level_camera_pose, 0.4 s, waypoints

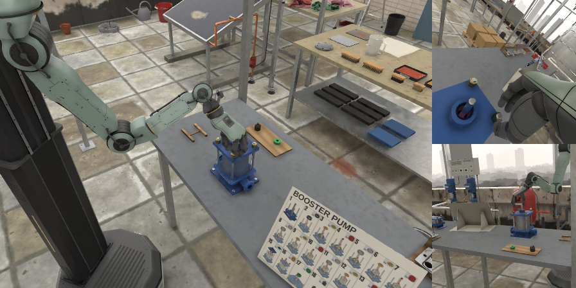R 68 817 920, 1 100 0, 83 0 -56, 30, tips 19 31 148, 31 81 150, 9 81 150, -13 48 79. Base. Camera 1049, 0 65 76, 100 0 0
R517704480501600500583500444030t500500500i500500500m500500500r500500500 B500500500

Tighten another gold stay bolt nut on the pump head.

R520690493500600500575500434030m500499500
